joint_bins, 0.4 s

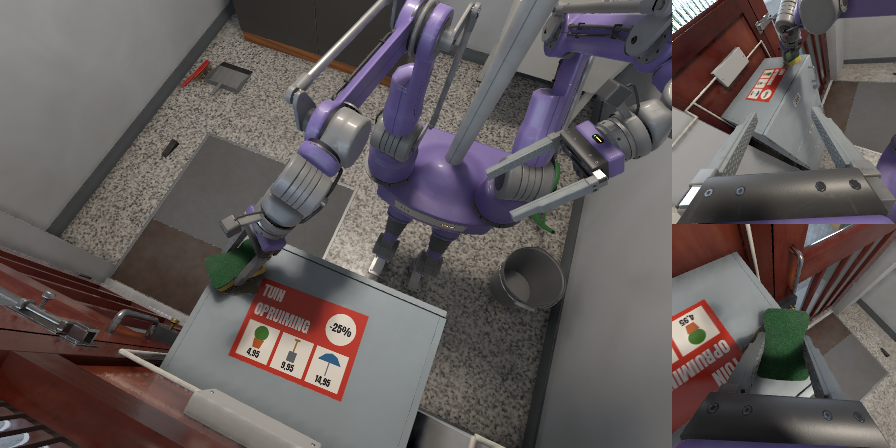R joints 8 -4 78 154 -52 42, 509 -329 21, 51 -42 -75, -64 -77 0, 51. L joints 17 -39 48 62 66 77, 266 54 179, 58 -66 -47, -81 -49 -31, 80. Torso joints 323. Camera 596 -73 661, -34 -17 -92, -40 91 -2

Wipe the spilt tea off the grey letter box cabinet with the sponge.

124 149 126 125 126 132 156 128 128 128 128 128 128 255 128
